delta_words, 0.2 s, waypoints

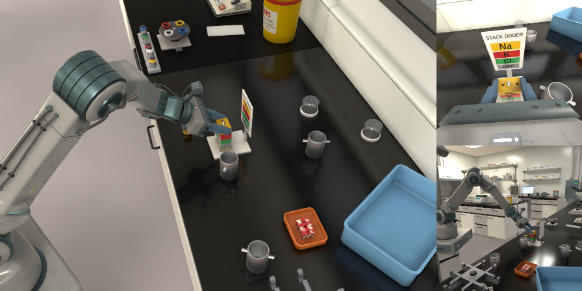R 10 847 893, 80 56 23, 27 0 -96, 45. Camera 937, 0 72 69, 100 1 0

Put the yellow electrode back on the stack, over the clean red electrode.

R down 3 close 10
